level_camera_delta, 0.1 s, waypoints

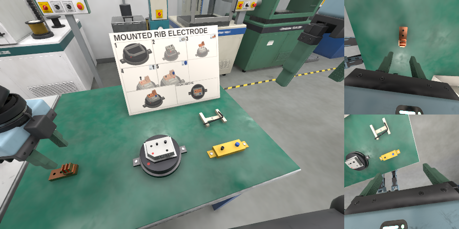R 268 129 225, -1 100 0, 99 0 15, 110. L -277 288 149, 1 100 0, -11 0 99, 46. Base. Head -8 46. Camera 395, 0 72 69, 100 0 0

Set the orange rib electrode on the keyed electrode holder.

R500501500500500499500 L470530493500485500500 B500500500 E503500
